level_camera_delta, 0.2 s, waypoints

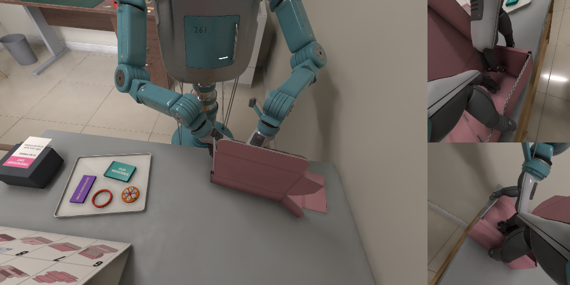R 48 558 394, 0 100 0, 95 0 -31, 35, tips 15 31 124, 21 80 125, 4 80 126. L 163 561 404, 20 95 25, 59 -32 74, 77, tips 15 -1 124, 21 -93 125, 4 -93 125. Base. Camera 1333, 4 77 63, 100 -5 0

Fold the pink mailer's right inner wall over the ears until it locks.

R500502499500500500496t499504500i500499500m500500500 L501512503504500497508t500500501i501486498m500498501
